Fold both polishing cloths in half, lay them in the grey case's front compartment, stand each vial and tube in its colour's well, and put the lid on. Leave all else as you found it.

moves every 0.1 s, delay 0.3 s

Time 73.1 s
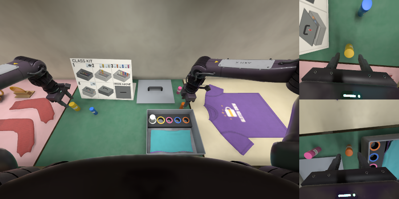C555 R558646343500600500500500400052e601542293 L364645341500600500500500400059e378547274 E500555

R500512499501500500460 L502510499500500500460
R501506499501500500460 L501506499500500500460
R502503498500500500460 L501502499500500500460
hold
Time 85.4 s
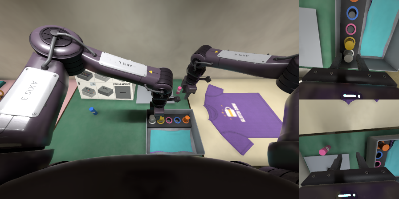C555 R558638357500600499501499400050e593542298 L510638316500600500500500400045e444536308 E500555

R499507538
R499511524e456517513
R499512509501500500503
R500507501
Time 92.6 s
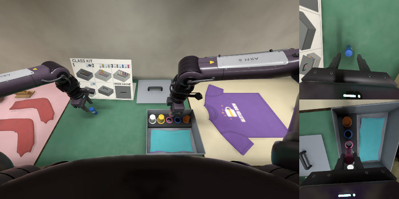C555 R531629316500600500501500400027e597534295 L401644333500600500501500400051e376544270 E500555

R502532500 L501518499
R500525499 L501513500500500500460
R500520498 L501508499500500500460
R501517498 L501504498500500500460
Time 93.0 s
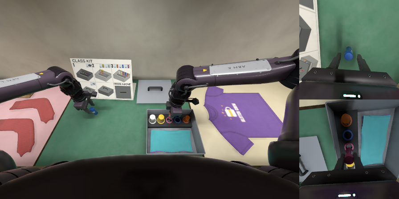C555 R531642316499600500500500400027e595541297 L401652332500600500501500400051e377548271 E500555

R501516499e495507504 L501501499
R501514499500500500510e494506504 L501500499500500500460
R501509499e495504503 L501499499500500501472
R501504499e499502501
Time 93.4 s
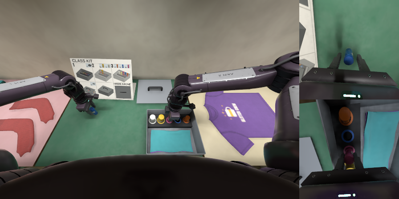C555 R531651316499600500500500400027e594546299 L401656333500600500502500400035e377549272 E500555

hold
R501500499
hold
hold
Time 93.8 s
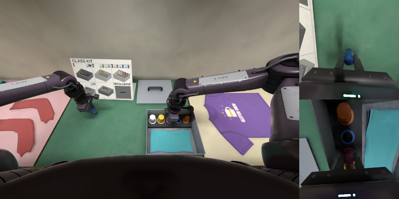C555 R531655316500600500500500400037e593547299 L401656333500600500502500400027e378549273 E500555

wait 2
R501491499 L501490499
R501481499 L502479498
R503469499 L508466496
R507461498 L516459494
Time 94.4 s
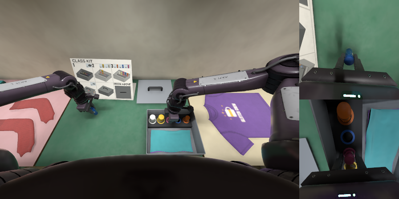C555 R531654316499600500500500400037e593546299 L401655333500600500502500400027e377549272 E500555

R515458499 L528461491500500500500
R523460499e521479480 L538466488
R531470499e525485476 L544474486
R536481499e525493475 L547481485e509489514
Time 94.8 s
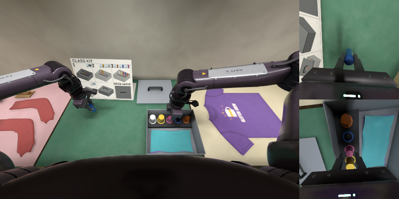C555 R535638316499600500500500400037e599539294 L408639331500600501502501400027e376545269 E500555

R531491499 L549486485e513485519
R522497499 L550490485500501499500e517485522
R511500499 L550494484e521487525
L550495484e525485527
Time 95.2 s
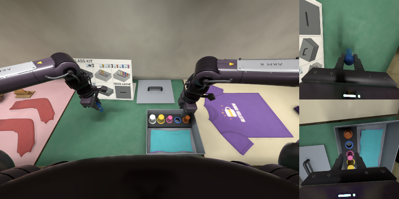C555 R548628316499600500500500400037e609534283 L428630325499600501501501400027e379540274 E500555

R500499499 L550497484e529486529
L550499483e531491529
L550499483
L550499484
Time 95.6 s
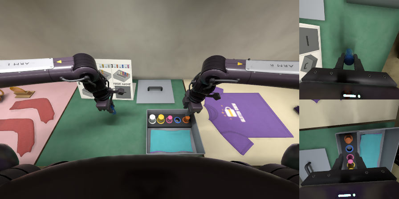C555 R551628316499600500500500400037e611535281 L450628318500600501501501400027e389533285 E500555

L550499484500501500500
L550499484
L549499485e546493520
L545500486e546487514
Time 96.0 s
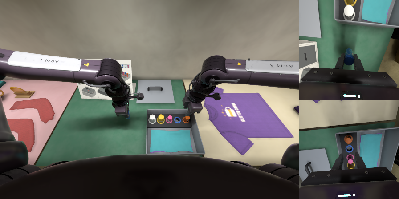C555 R551628316499600500500500400037e611535281 L473628311499600501500501400027e406532298 E500555

L534499488e535493509
L522499492500500499500e521499505
L510499496
hold
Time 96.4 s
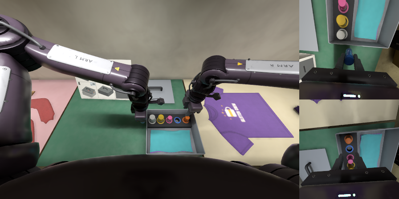C555 R550628316499600500500500400037e610535281 L492628305499600501500501400027e425529305 E500555

hold
hold
hold
hold
